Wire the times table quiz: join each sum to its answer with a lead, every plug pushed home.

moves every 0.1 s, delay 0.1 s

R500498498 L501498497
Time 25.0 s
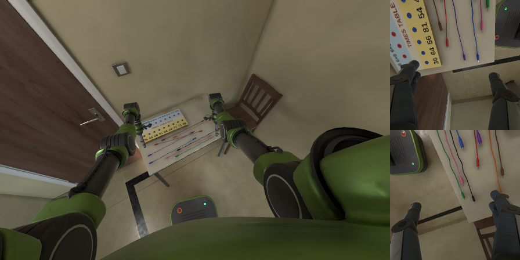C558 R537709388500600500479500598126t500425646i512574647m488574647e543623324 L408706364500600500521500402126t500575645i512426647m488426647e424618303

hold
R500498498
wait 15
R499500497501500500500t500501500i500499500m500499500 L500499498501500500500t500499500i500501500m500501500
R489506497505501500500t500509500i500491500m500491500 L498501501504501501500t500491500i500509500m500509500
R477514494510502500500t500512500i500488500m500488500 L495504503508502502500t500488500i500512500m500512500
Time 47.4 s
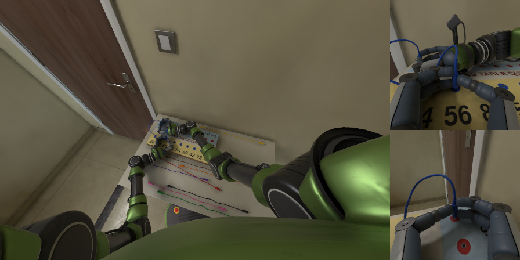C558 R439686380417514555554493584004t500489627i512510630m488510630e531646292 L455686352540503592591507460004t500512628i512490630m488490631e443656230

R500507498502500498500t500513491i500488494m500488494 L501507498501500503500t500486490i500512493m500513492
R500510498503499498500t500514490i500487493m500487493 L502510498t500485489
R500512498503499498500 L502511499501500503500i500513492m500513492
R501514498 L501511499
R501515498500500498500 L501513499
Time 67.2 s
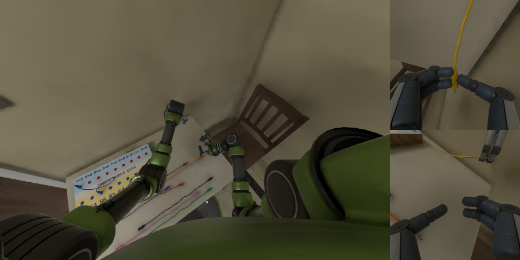C558 R510685341437554556534455583024t500479630i512520631m488520631e551655239 L479678382529594519428509568004t500511628i512490630m488489630e455642278

R560512521503513478500 L497473495506472476500
R561511519503513478500 L497473495506472475500
R562509516502513478500 L498475495505473475500
R564507513502513479500 L498474495505473475500
R565504510501514479500 L498475495505473475500
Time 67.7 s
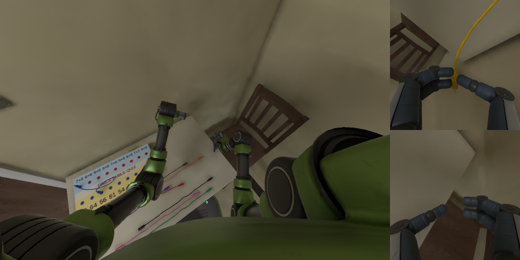C558 R538691350468567567532441574024t500479630i512520631m488520631e549656241 L478666381548576544413535535004t500511628i512490630m488489630e451647271

R566502508501514479500 L498475495505473474500
R566500505500514479500 L499475495505473474500
R566499502500514479500 L499474495504474473500
R566497498500514479500 L499473495504474473500
R565495495499514480500 L499473495504475473500
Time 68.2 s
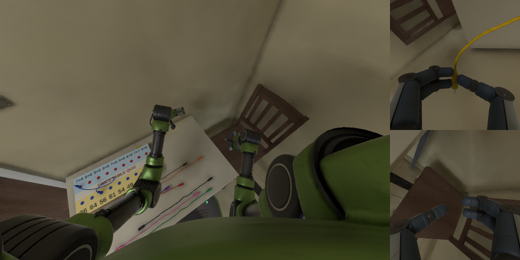C558 R566691353501571570527432568024t500479630i512520631m488520631e548656243 L478655380551554567424564507004t500511628i512490630m488489630e449650264

R558494493499513482500 L499472495504475473500
R548494493499511486500 L500471495504476472500
R530496495499507490500 L500469495504477472500
R515497497 L500466495505478472500
L499461495506480473500
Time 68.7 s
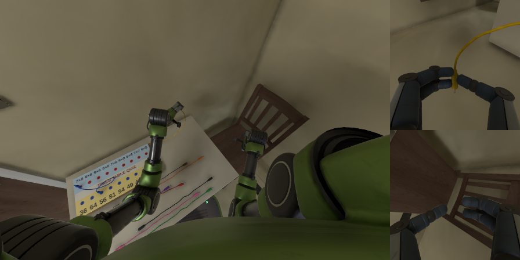C558 R584690350523570568523429566024t500479630i512520631m488520631e547656245 L477643379541532585454588490004t500511628i512490630m488489630e448652259

L499455495507482475500
L499449495509485478500
L499445494510488480500
L498442494511490482500
L498439493511492483500
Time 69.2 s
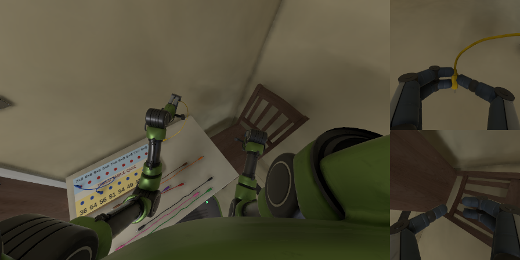C558 R584690350524570567523429566024t500479630i512520631m488520631e548656245 L477625378530512595483598493004t500511628i512490630m488489630e449652258

L498434493512493485500
L498429493514495487500
L498425493516497490500
L498421493517499493500
L498420492517500495500
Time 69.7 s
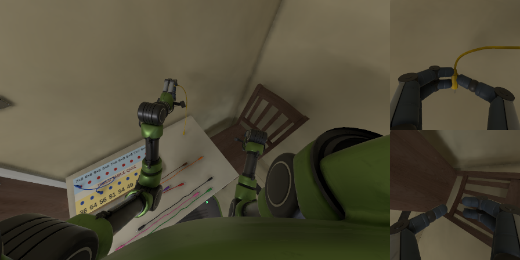C558 R584690350524570567523429566024t500479630i512520631m488520631e548656245 L476597375522490597502599510004t500511628i512490630m488489630e450650263

R500499499 L497418492517500496500
L497418492518500496500
L497419493518500497500
L498423493516500497500
L498429493515500497500
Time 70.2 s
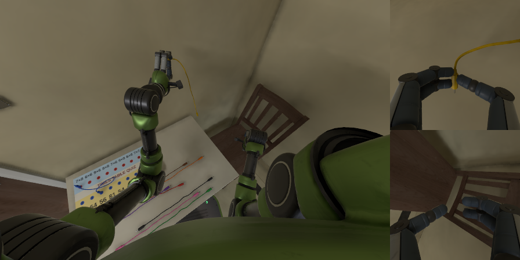C558 R584690350524570567523429566024t500479630i512520631m488520631e548656245 L475564373521466592507594533004t500511628i512490630m488489630e453644276

L498439494512500497500
L498449495511500497500
L498455495509499498500
L498458495509499498500
L499463496507500498500
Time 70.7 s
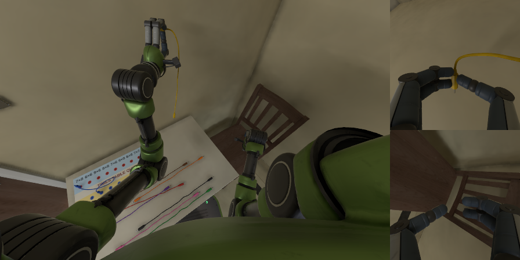C558 R584690350524570567523429566024t500479630i512520631m488520631e547656244 L475541371519451585511587547004t500511628i512490630m488489630e456635288

L499470496506500499500
L499480497504500499500
hold
hold
hold
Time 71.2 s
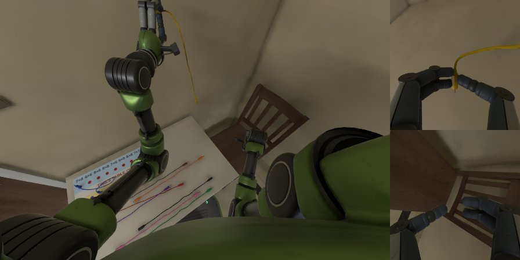C558 R584690350524570567523429566024t500479630i512520631m488520631e547656244 L475531370518446582512584553004t500511628i512490630m488489630e457630294

hold
hold
hold
hold
L499500498
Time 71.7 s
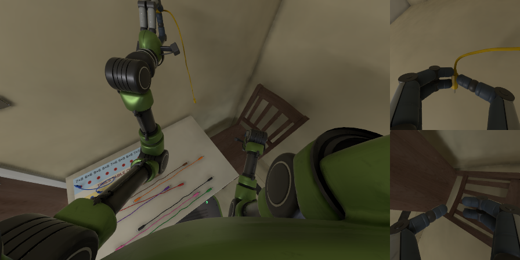C558 R584690350524570567523429566024t500479630i512520631m488520631e547656244 L475531370518445582512584553004t500511628i512490630m488489630e457630294

hold
hold
hold
hold
hold
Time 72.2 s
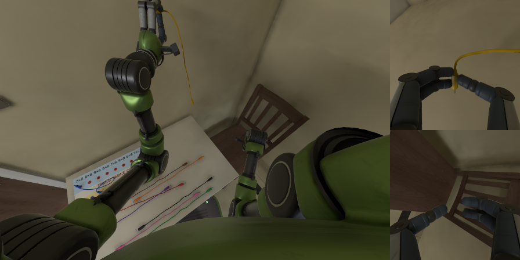C558 R584690350524570567523429566024t500479630i512520631m488520631e547656244 L474531370518445582512584553004t500511628i512490630m488489630e457630294

hold
R488492506504499505500
R476485513508497509500
R461477520512495515500
R451474522514494518500
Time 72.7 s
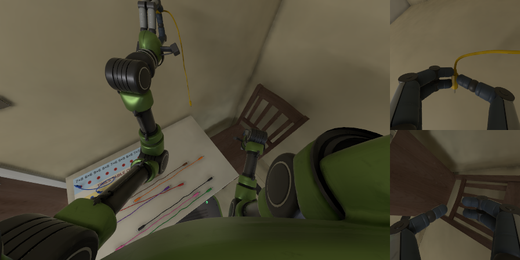C558 R578686354517567572527426562024t500479630i512520631m488520631e548656244 L474531370518445582512584553004t500511628i512490630m488489630e457630294

R446472522514493521500
R443471520514493522500
R442469517513493524500
R442468514512493525500
R442466510511493525500
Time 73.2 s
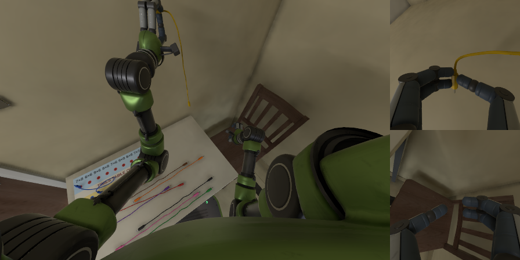C558 R558676362495555583543426552024t500479630i512520631m488520631e548656244 L474531370518445582512584553004t500511628i512490630m488489630e457630294

R443464507511493525500
R443462503509493526500
R444461501508492527500
R446460497506492527500
R448459495505492527500
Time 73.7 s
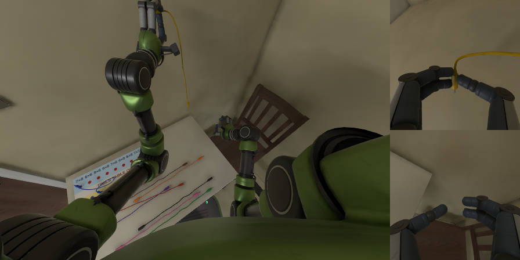C558 R535661365470538588562438548024t500479630i512520631m488520631e549656243 L474531370518445582512584553004t500511628i512490630m488489630e457630294

R449458492504492527500
R450457490503491528500
R452456488502491528500
R454456486500490528500
R455455486499490528500
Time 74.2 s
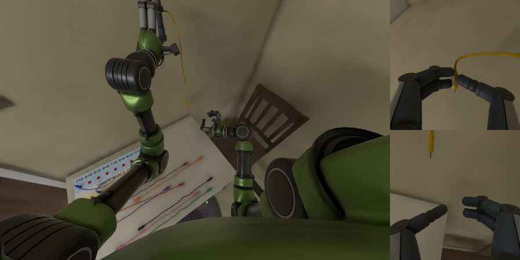C558 R514644362450518585576463553024t500479630i512520631m488520631e550656243 L474531370518445582512584553004t500511628i512490630m488489630e457630294

R457456487498489527500
R459462492498490523500
R465470497498492519500
R476481500498495512500
R487490500499497506500
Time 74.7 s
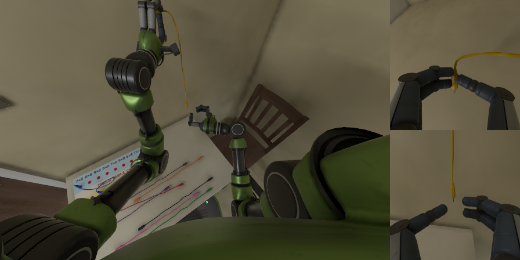C558 R497628359436502577577490564024t500479630i512520631m488520631e551656246 L474531370518445582512584553004t500511628i512490630m488489630e457630294

hold
hold
hold
hold
hold
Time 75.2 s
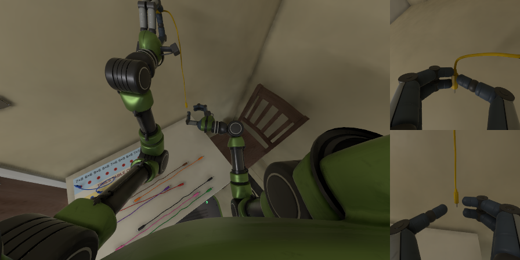C558 R495626359435500576576493565024t500479630i512520631m488520631e551656248 L474531370518445582512584553004t500511628i512490630m488489630e457630294

hold
hold
R493499509502500498500
R487498518503500497500
R481498525503500497500
R480499524
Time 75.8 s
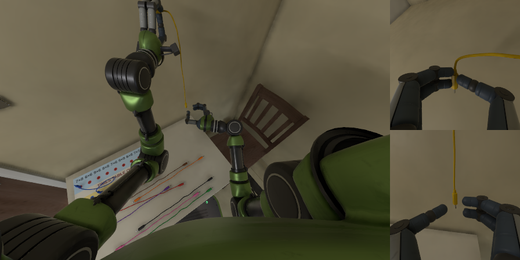C558 R494626361435500576575491565024t500479630i512520631m488520631e551656251 L474531370518445582512584553004t500511628i512490630m488489630e457630294

R483499519501500499500 L499499499
R488499513
R493499506
R496499502
hold
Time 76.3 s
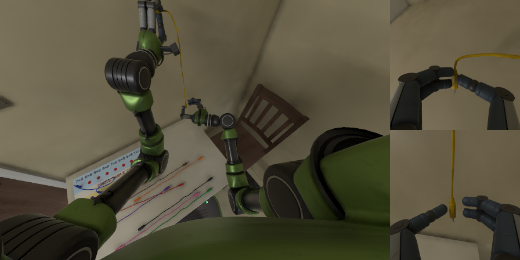C558 R488626369435500576575488565024t500479630i512520631m488520631e550656259 L474531370518445582512584553004t500511628i512490630m488489630e457630294

hold
R500499499
hold
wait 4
R499499498t500506500i500495500m500495500
R498499497
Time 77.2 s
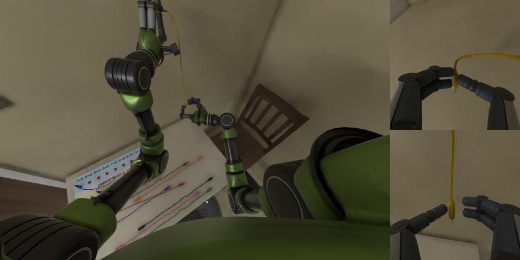C558 R487626369435500576575488565024t500479630i512520631m488520631e550656259 L474531370518445582512584553004t500511628i512490630m488489630e457630294

Rt500506500i500495500m500495500
Rt500506500i500495500m500495500
R499499498t500506500i500495500m500495500
Rt500506500i500495500m500495500
Rt500501499i500499499m500499499
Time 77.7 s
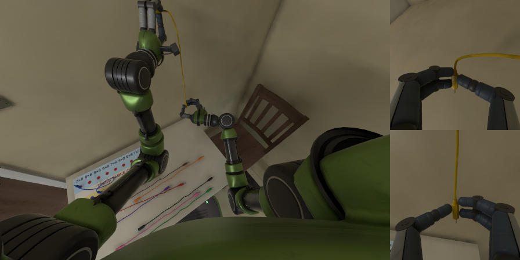C558 R487626369435500576575488565009t500487630i512513631m488513631e550656259 L474531370518445582512584553004t500511628i512490630m488489630e457630294

Rt500504496i500497497m500497497
Rt500508494i500494496m500494496
Rt500510493i500492496m500493496 B500500502
Rt500509495 B500500510
Rt500508495 B500500521
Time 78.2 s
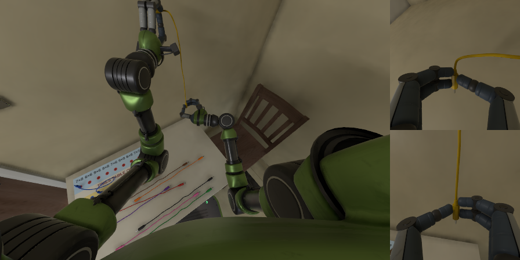C558 R487626369435500576575488565006t500489628i512513630m488512630e550656259 L474531370518445582512584553004t500511628i512490630m488489630e457630294

B500500532
B500500542
B500501552
B500501561
B500501568
